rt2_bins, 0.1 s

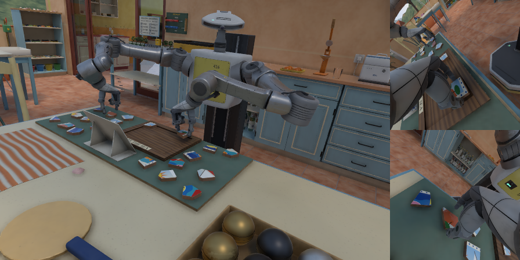R 522 -311 45, -2 0 -100, -100 -3 2, 38, tips 12 13 134, 16 89 135, 7 47 80, -11 44 71. L 495 126 55, 0 6 -100, 9 99 6, 33, tips 13 -14 134, 17 -78 135, 7 -48 68, -11 -47 60. Base. Camera 1250 690 444, -77 -52 -37, -58 81 8

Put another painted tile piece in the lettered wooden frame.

0 128 128 128 128 128 128 160 128 128 128 128 128 128 128 128 128 128 128 128 128 128 128 128 128 128 212 128 128 128 128 128 128 128 128 128 128 128 128 128 128 128
